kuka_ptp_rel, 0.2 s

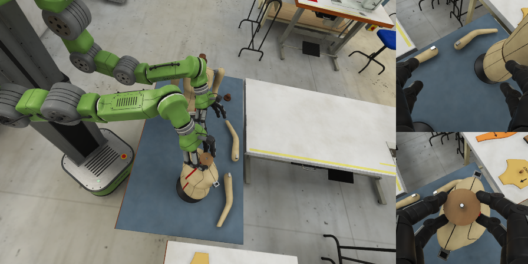R joints -33 60 34 17 9 -92 146, 748 146 420, 61 4 -79, 6 -100 0, 35, tips 19 -25 145, 18 26 145, -18 27 145, -18 -28 145. L joints 23 3 69 48 56 -103 99, 669 344 325, 64 -16 -76, -13 -99 10, 118, tips 18 67 147, 18 -67 147, -18 -67 146, -18 67 147. Torso joints 777. Base. Camera 789 -114 1049, -17 46 -87, 80 58 15

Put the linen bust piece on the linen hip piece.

R: PTP_REL {A1 -0.02, A2 -0.73, A3 0.11, A4 0.23, A5 -0.23, A6 0.47, A7 -0.05}
R: GRIP(20.7)
L: GRIP(118.2)
